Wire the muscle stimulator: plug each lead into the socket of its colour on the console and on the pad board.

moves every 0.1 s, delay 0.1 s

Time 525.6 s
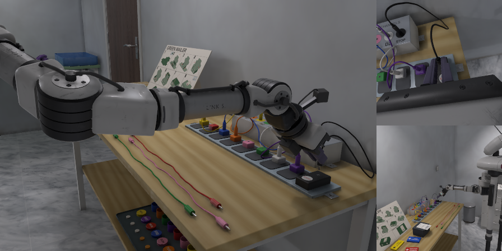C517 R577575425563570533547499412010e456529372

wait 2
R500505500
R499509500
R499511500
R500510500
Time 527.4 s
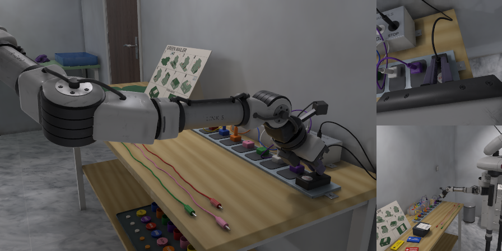C517 R577581425562571533548499412010e456532373

hold
hold
hold
hold
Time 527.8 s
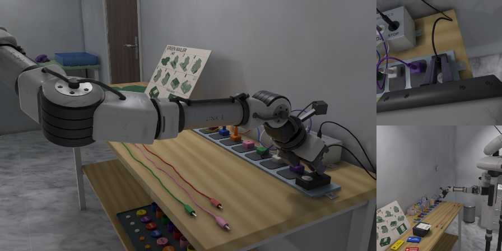C517 R577581425563570533548499412019e456532373

hold
R497493499
R492479497499499501500
R489470495495496502500
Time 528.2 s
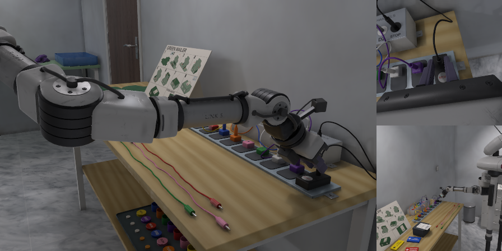C517 R576579425563570533548498412022e456532373

R487472494489493503500
R487478495486490504500
R485482496484489505500e504472495
R483484496484488505500e505470496
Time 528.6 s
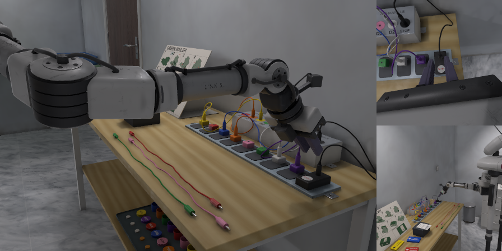C517 R571568423556578528557488419022e455523368

R481486496484488505500
R480488495485489505500
R479491496485489505500
R478492496485489504500
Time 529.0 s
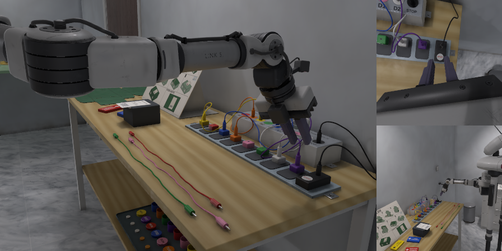C517 R563562421546587517571476434022e457512367

R477494496485489504500
R476496496485489505500
R477498496484489505500e500480499
R477499496484489505500
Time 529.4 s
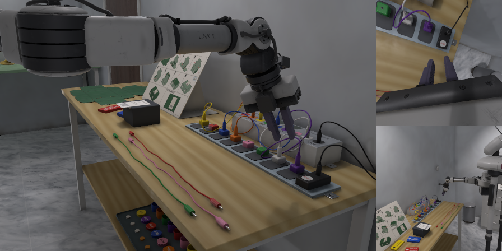C517 R553559419539592505582468452022e456505365

R476500496485488505500
R476502497485488505500
R476502497485489505500e501484502
R476503497484489505500e501482503
